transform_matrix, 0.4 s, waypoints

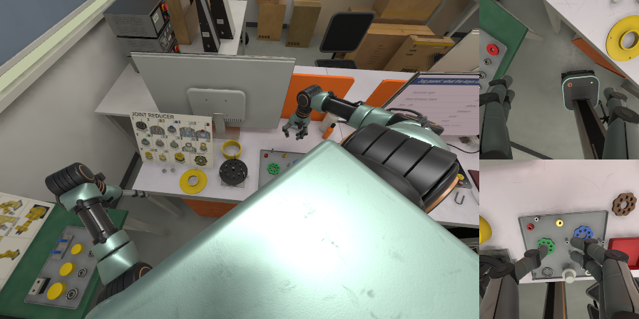R 363 -565 210, 0 0 -100, -70 -72 0, 31, tips 0 -24 146, 12 24 146, -12 24 146. L 502 197 243, 0 0 -100, -16 -99 0, 126, tips 0 75 145, 12 -74 147, -12 -74 147. Base. Camera 106 -44 886, 39 -30 -87, -60 -80 0
right matrix: 0.718 -0.696 -0.002 0.363 -0.696 -0.718 -0.001 -0.565 -0.001 0.002 -1.000 0.210; gripper: 0.031; thumb: 0.000 -0.024 0.146; index: 0.012 0.024 0.146; middle: -0.012 0.024 0.146
left matrix: 0.987 -0.159 -0.003 0.502 -0.159 -0.987 0.001 0.197 -0.003 0.000 -1.000 0.243; gripper: 0.126; thumb: 0.000 0.075 0.145; index: 0.012 -0.074 0.147; middle: -0.012 -0.074 0.147
base: 0.000 0.000 0.000

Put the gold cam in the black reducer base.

right matrix: 0.767 -0.641 -0.021 0.363 -0.642 -0.767 -0.027 -0.565 0.001 0.034 -0.999 0.055; thumb: 0.000 -0.025 0.146; index: 0.012 0.023 0.147; middle: -0.012 0.023 0.147
left matrix: 0.987 -0.159 -0.003 0.501 -0.159 -0.987 -0.001 0.199 -0.003 0.002 -1.000 0.243
